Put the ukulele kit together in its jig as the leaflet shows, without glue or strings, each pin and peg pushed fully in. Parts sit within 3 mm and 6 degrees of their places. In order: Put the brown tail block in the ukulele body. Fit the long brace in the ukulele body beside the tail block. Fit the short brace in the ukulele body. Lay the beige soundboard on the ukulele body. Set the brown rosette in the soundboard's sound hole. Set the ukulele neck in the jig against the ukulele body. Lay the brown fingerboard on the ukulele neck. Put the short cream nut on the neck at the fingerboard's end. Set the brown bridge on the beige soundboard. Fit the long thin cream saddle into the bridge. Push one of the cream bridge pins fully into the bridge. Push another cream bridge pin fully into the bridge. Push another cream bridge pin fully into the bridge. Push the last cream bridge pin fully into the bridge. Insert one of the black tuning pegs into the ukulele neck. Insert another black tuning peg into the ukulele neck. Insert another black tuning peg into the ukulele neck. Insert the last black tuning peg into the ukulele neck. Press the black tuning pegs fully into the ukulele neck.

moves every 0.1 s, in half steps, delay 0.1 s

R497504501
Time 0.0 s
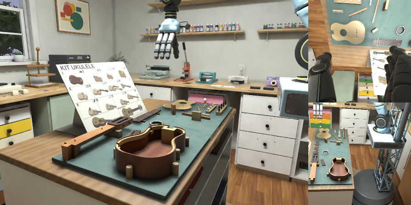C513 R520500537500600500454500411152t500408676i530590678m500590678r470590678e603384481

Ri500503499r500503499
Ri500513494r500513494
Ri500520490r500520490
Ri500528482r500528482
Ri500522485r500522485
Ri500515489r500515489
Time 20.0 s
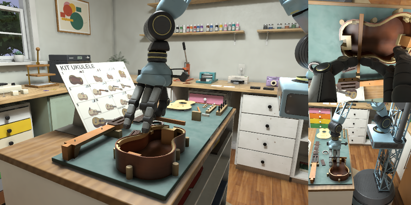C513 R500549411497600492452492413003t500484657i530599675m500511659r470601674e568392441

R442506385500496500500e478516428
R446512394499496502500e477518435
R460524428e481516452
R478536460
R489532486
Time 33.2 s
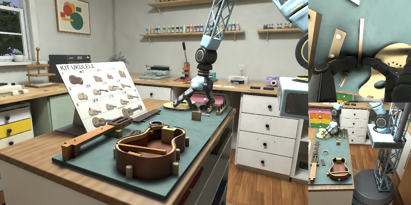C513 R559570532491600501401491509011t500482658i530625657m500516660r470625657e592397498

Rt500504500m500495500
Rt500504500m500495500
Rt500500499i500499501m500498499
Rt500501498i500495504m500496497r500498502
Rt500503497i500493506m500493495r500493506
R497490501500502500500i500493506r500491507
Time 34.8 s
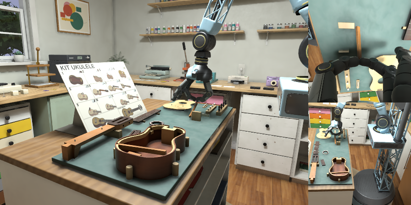C513 R550554504492600504415491551000t500488657i530601673m500508659r470601674e594384471

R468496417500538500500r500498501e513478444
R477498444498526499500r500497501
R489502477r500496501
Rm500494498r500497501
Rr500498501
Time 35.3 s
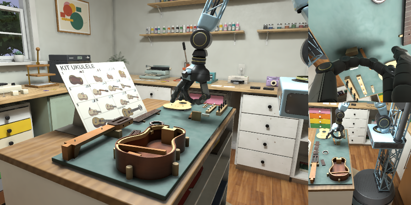C513 R544553487493600506431491571000t500489657i530595676m500508658r470597675e591382462

Rt500499500i500499500m500499500r500499501
R497498501i500503498m500501500r500502499
R499480502t500497500i500511494m500503500r500510495
R497460501t500495501i500517491m500507501r500522487
R497454501t500493501i500522486m500509501r500524485
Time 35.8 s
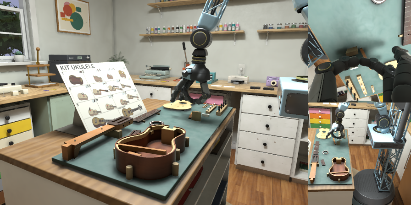C513 R544552488493600506430491571000t500487657i530597675m500509659r470598675e593381462

R497462501i500519487r500520485
R497480501t500496500i500514490r500511491
Ri500508494m500501500
Ri500504497
hold
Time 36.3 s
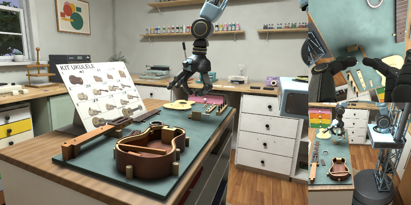C513 R545543487493600506430491571013t500481658i530624658m500517660r470624657e601378458

R498504504500508500500t500498500m500502500
R500506509500536500500t500496501m500504500
R499512515500566500500
R498514517500584500500t500497500m500503500
R497514519500590500500
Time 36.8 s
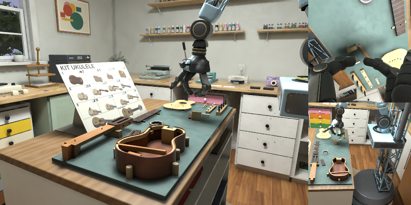C513 R545544489495600507449491586019t500478658i530624658m500520660r470625657e598379457

R499514520501592498500
R499516520501594498500
R498516521501594498500
R498516521500594500500
R500516522500596500500
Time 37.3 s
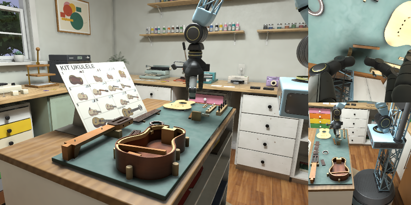C513 R545547494502600508529491595022t500476658i530624658m500522660r470625657e588382453

R498516521500596500500
R500516522501594498500
R500516522501594498500
R500522522500594500500
R500528522500594500500e484510501
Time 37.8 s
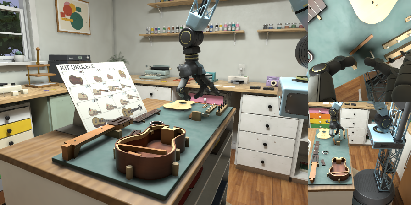C513 R545551499508600504591491540022t500476658i530624658m500522660r470625657e577387450

R500544522500586500500e475516510
R500564518500574500500
R499570511500548500500
R499562506500520500500
R498538504
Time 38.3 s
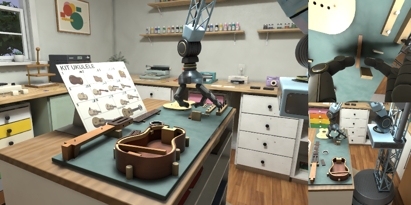C513 R546563503509600497596491472022t500476658i530624658m500522660r470625657e564396454

R499518502
hold
hold
R498518499
R496530498
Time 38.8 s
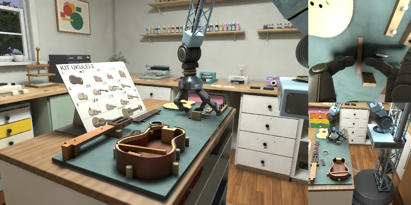C513 R546567503509600497595491471022t500476658i530624658m500522660r470625657e561399457

R498526499
hold
R500504500
Rt500499501
hold
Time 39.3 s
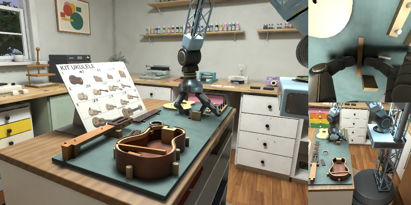C513 R546571502508600497595491471022t500477657i530624658m500522660r470625657e559401459

hold
Rt500504501m500496500
Rm500495500
Rt500504501m500495500
Rt500504501m500495500
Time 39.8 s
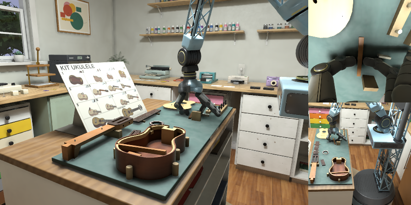C513 R546571502508600497595491471015t500479658i530624658m500518660r470625657e559401459

Rt500503500m500495500
Rt500503500m500495500
Rt500503500m500495500
Rt500499500m500499499
Rt500500499i500499500m500497498r500498502
Rt500501499i500495504m500495497r500493506
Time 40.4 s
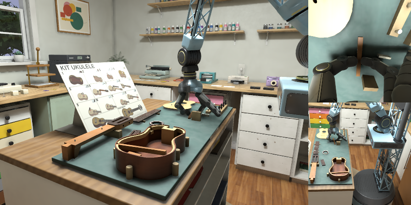C513 R546571502508600497595491471007t500483658i530624658m500513661r470625657e559401459

R497490501t500502499i500492506
R497462501t500503499i500494505r500492506
R498426499500494500500i500497502r500492506
R499398493500482500500t500503499i500499500r500492506
R500398482498460499500i500499501r500492505
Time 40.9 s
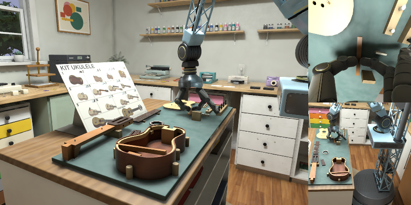C513 R546563502508600498596491472004t500483657i530612667m500511659r470616664e564396454

R501424467498432499500t500503499i500496503m500496499r500492505
R503456459501412498500i500494504
R503482454501404498500i500497502r500493504
R503496454501404498500
R503508454499406497500t500504498i500499500
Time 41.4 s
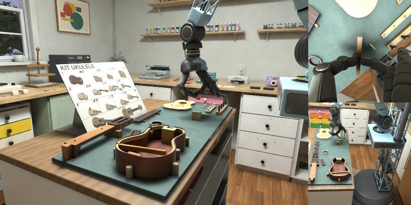C513 R547545494508600503595492532004t500483658i530607671m500511660r470605671e583383446

R502524456498412499500
R503544463498420499500
R502556474500442500500i500497502r500498501
R499556488500472500500i500496502m500495497
R499542497
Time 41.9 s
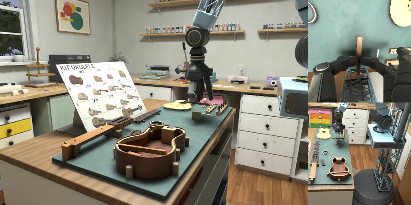C513 R548553484505600507549491587004t500483658i530606671m500511660r470601673e583383447

R498522504
Ri500498501m500495498
hold
R497504501
hold
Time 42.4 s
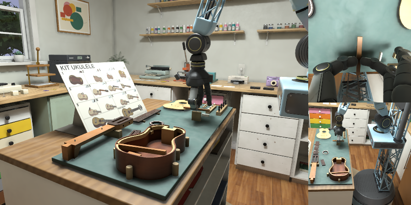C513 R548558483505600507546491588004t500483658i530601673m500511661r470600674e579386449

R499504502499500502500
R501508503496498504500
R504510506493498505500
R504512506493500505500
R498510504
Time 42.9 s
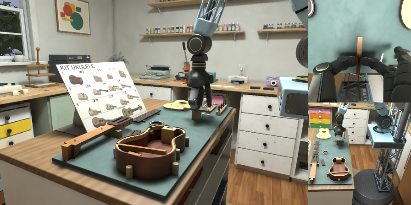C513 R549559484502600505546495589004t500483658i530600674m500511661r470600674e580386452

R497510501
R497508501
R497504501
hold
R499504502
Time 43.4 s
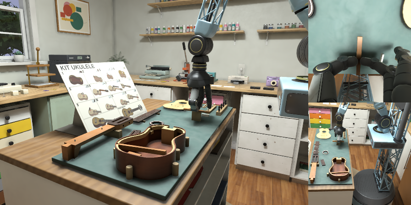C513 R549560484501600503546497589004t500483658i530600674m500511660r470600674e580386455

hold
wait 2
Rt500503498m500496498
Rt500501499m500498499
Rt500499500m500501500
hold
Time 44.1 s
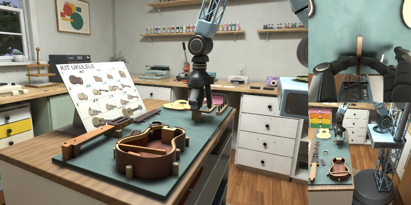C513 R549560484501600503546497589004t500483658i530600674m500511660r470600674e580386455

Rt500499500
Rt500498500m500502500
Rt500497500m500503500
Rt500494500i500510494m500508500r500510494
R497502501t500493500i500516490m500509500r500516490
Rt500495500i500516489r500518488
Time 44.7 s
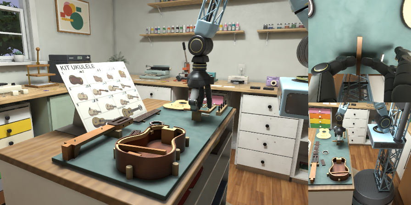C513 R549560484501600503546497589014t500479658i530605671m500516660r470604672e580386455

Rt500498500i500515489r500514490
Ri500510492r500510492
Ri500507494r500507495
hold
Rr500502498
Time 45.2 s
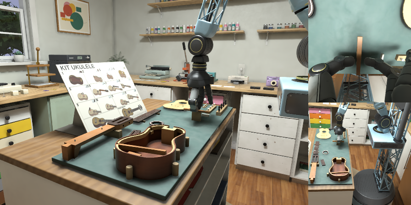C513 R549560484501600503546497589022t500476658i530623658m500521660r470623658e580386455

Ri500501499
hold
Rt500499500m500501500r500501499
R499488502499496497500t500496500i500501500m500505500
R499470502497492496500t500492500m500508500
R497466501496478491500t500489501m500510500
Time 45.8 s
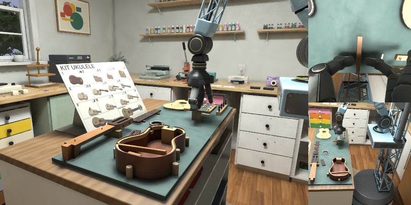C513 R549558484502600503544497590026t500474658i530625656m500524660r470624657e581385455

R495476502494464486500t500488503m500511503
R490488502494454481500t500488508m500512508
R493494501495452479500t500488513m500509511
R496496500497452479500t500489515m500506512
R496498500498454477500t500490511m500511510
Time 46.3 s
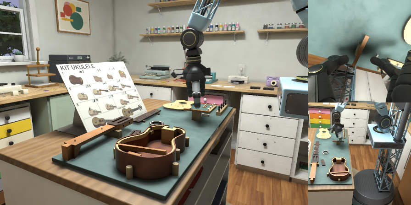C513 R548552484515599501511497599060t500457667i530625657m500540670r470625657e583384453

R494500499500454478500t500490506m500513507
R494500499502452479500t500489502m500514503
R495502497504452479500t500489500m500513501
R495502497505452480500t500488499m500512500
R496502496508452479500t500488499m500512500
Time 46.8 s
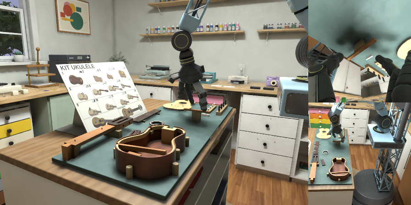C513 R548551483530595513468497595094t500440677i530625657m500558678r470625657e576387450

R497502496510452480500t500487500m500512500
R496504496512454481500t500487500m500512500
R497504496513454484500t500490500
R497506496514452485500
R498506495516452486500
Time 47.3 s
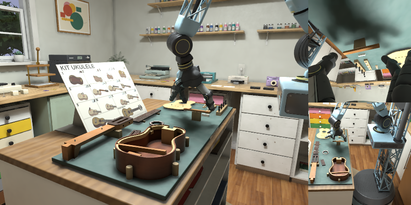C513 R548551483534587535432498573127t500424676i530625657m500574678r470625657e571390441

R498512495518452487500
R498518495517456488500
R499522497513470493500
R498524499506486496500
R499518502
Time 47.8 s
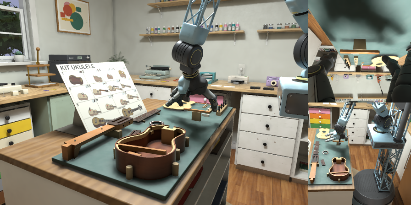C513 R547554482526579556411497545129t500423676i530625657m500575678r470625657e566393429

hold
hold
hold
R497518505
R499528506
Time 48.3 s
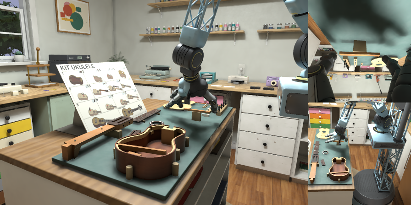C513 R548556482526578557410497544129t500423676i530625657m500575678r470625657e564395427

R499524506500498500500
R499510502e513490496
hold
hold
Rt500503500m500499500
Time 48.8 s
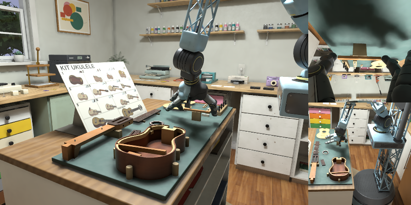C513 R548559483525578557410497543129t500423676i530625657m500575678r470625657e560397427

Rt500506500m500496500
hold
Rm500496500
Rm500496500
Rm500495500
Rt500502500m500495500
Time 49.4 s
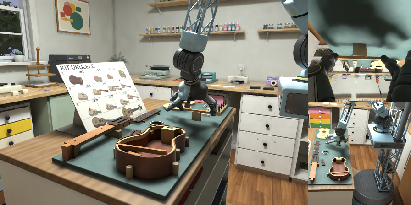C513 R548559483525578557410497543118t500428676i530625657m500570678r470625657e560397427

Rt500503500m500495500
Rt500501500m500498500r500500501
Rt500503501i500497503m500493501r500496504
R497500501499500502500t500504501i500493506m500492501r500493506
R498484504490500506500t500506501i500492507m500491501r500493506
R500470504479500510500i500492506r500492506
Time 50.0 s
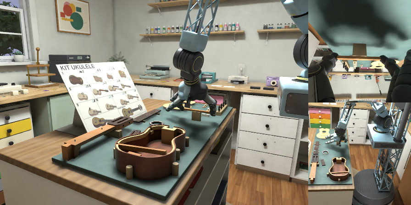C513 R548559483525579557410497543115t500428676i530622659m500567678r470622660e561397428

R501470507468502515500i500492506r500492506e604430546
R501484507459502519500r500492506e604438546
R499492506461500520500i500492505r500492505e593450547
R498496508469500518500r500492505e578460542
R499498506475500514500i500494504e564470537
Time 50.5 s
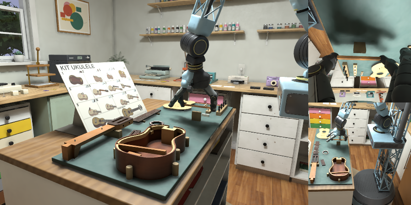C513 R548554483514593534410497544115t500429676i530611668m500567678r470610668e578386440

R498502504476500512500i500494503r500494503
R500502504477500511500e559478539
R501500507477502511500r500496502
R500502504478502512500i500497501r500498501e553482536
R499502506480500512500
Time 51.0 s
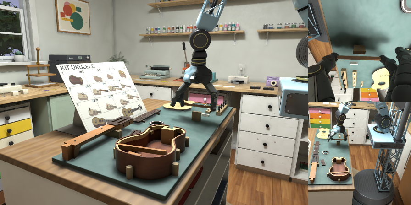C513 R548553484504599514411497545115t500429676i530602673m500567678r470602673e587382452

R499502506481500511500e551486537
R498502504479500510500e552488535
R498502504479500510500
R499504506479500510500e550492539
R501504507478500512500
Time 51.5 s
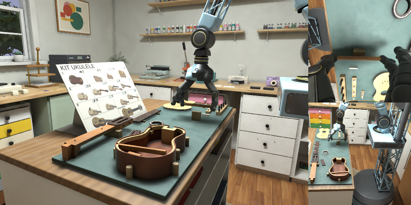C513 R548553484495600497411497546114t500429676i530600673m500567678r470601673e593382463

R500504504478500513500e547494540
R500504504476500512500
R498504504476500512500e537500537
R500506504473502513500e537504541
R502508505464502518500e533512555
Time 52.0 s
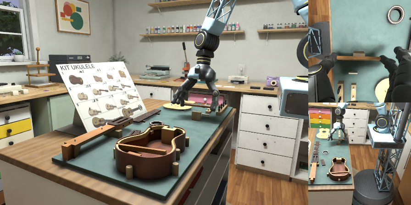C513 R548553484486597479411497546114t500429676i530600673m500567678r470601673e598384476

R501510507458500521500e525524571
R497516510460500522500e521532582
R499522506465500520500e522536585
R500520504478502513500e523524556
hold
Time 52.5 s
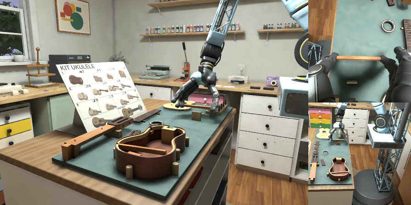C513 R548555485471582451412497547114t500429676i530600673m500567678r470601673e600393496

hold
hold
R499504502497500501500
R500506500493500505500
R498510499486500511500
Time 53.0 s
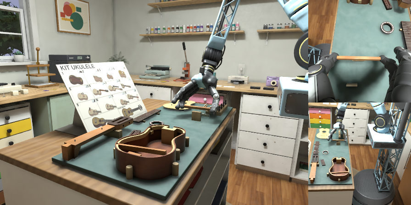C513 R548556485469579447412497548114t500429676i530600673m500567678r470601673e600395500

R499514502480500512500
R500514504478500512500
R500512504485500508500
R499510502491500504500
R499508502
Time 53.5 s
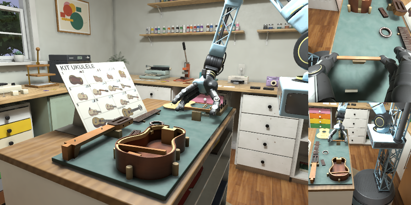C513 R549558485462568437412496548114t500429676i530600673m500567678r470601673e603403512

R497506501497500501500
R499506502
R497506501
hold
R497504501
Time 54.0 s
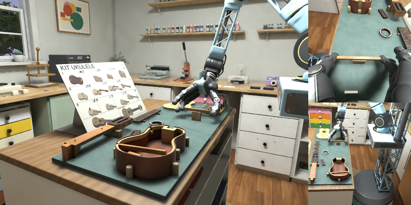C513 R549559485462566435412496548114t500429676i530600673m500567678r470601673e603405515

R499504502
hold
Rt500505500m500493500
Rt500504500i500503499m500495500r500502499
Rt500503500i500506497m500496500r500505497
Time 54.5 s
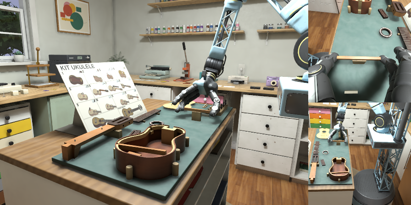C513 R549559485462566435412496548114t500429676i530600673m500567678r470601673e603405515

Rt500502500i500508496r500508496
Ri500509495m500496500r500509495
Ri500508495m500497500r500509495
Rt500502500i500507495r500507495
Rt500502500i500506496r500506496
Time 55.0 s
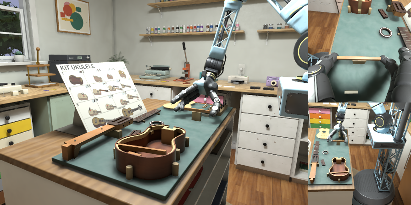C513 R549559485462566435412496548116t500428676i530610668m500567678r470610668e603405515

Ri500505496m500498501r500504496
Rt500501500i500503498r500503498
Ri500499501m500499500r500499500
Rt500499500i500497502m500500499r500498502
hold
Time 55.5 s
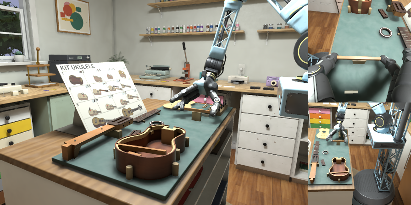C513 R549559485462566435412496548116t500428676i530617663m500568678r470617663e603405515

Rt500498500m500501500
Rt500498500
Rt500496500m500503500
Rt500493500i500504497m500508500r500503498
Rt500493500i500507495m500508500r500506495
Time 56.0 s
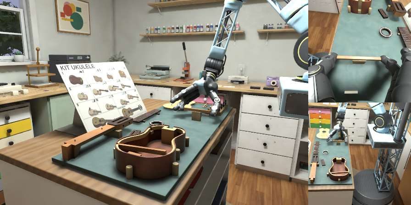C513 R549559485462566435412496548120t500426676i530613666m500570677r470614666e603405515

Ri500509493r500508493
Rt500499500i500507494r500507494
Ri500505496
Rr500503497
hold
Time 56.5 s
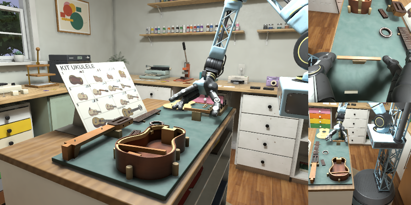C513 R549559485462566435412496548133t500420676i530624658m500577678r470623658e603405515

hold
hold
R497482501
R497460501i500500499
R499452502
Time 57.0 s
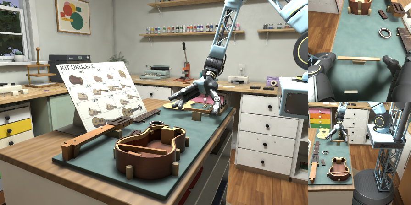C513 R548557485462566435412497548134t500420676i530624657m500577678r470624657e603404514

R499460502i500501499
R498478504
R497494501
hold
hold
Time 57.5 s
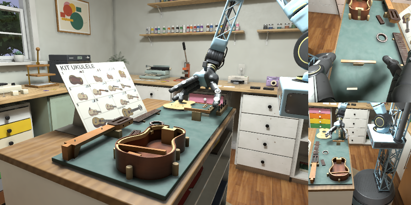C513 R549549485462566435412496548134t500420676i530625656m500577677r470624657e606397507

hold
Rt500498501m500502501
Rt500494501m500507501
Rt500490501m500510501
Rt500490500m500510500
hold
